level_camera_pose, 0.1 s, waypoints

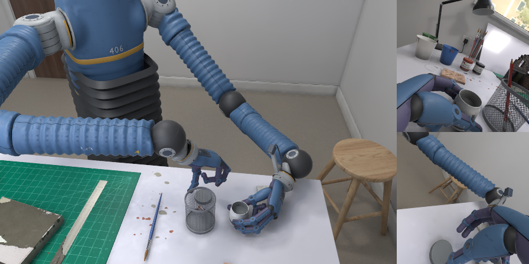R 10 675 634, 0 100 0, 92 0 40, 66, tips 15 1 143, 23 82 142, 6 82 142, -9 32 70. L 97 711 563, -92 37 -12, -13 1 99, 42, tips 14 -20 147, 24 -75 143, 6 -79 143, -10 -36 58. Camera 735, 0 61 79, 100 1 0
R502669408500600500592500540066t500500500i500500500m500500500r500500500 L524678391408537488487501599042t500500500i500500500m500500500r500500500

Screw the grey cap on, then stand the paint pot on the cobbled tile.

R502673408500600500592500540066t500499501m500501500 L524678391408537488487500599028t503463495i497523493m500526491
